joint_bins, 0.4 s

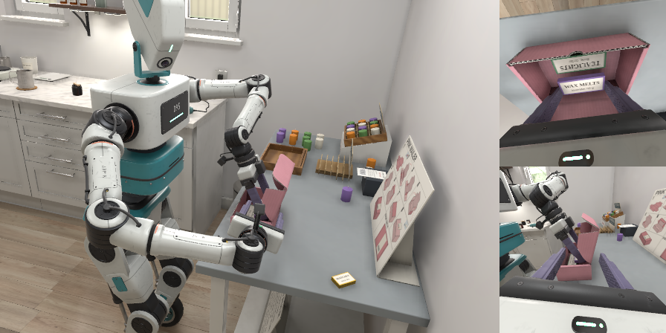R joints 56 56 -64 73 -25 78 -83, 489 -180 1006, -5 98 -17, 97 1 -23, 84. L joints 100 9 -108 106 -112 76 -76, 470 -10 921, 45 1 -89, -3 100 0, 104. Torso joints 373. Base. Camera 623 -1055 1554, -19 89 -42, 97 24 7

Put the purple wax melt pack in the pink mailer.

128 128 128 128 128 128 128 167 116 125 118 121 115 120 131 237 128 128 128 128
